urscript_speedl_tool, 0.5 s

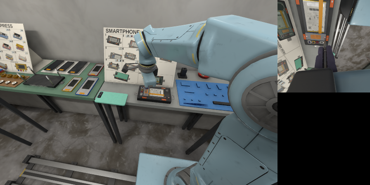R 35 327 367, 2 100 1, 15 1 -99, 7. Base. Head 8 46. Camera 426, 0 72 70, 100 0 0

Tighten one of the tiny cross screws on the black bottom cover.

speedl(in_tool([0.002, -0.001, -0.020, 0.00, 0.00, 0.25]), a=5)
rq_move(253)
set_base([0.000, 0.000, 0.000])
set_head([0.00, 0.00])
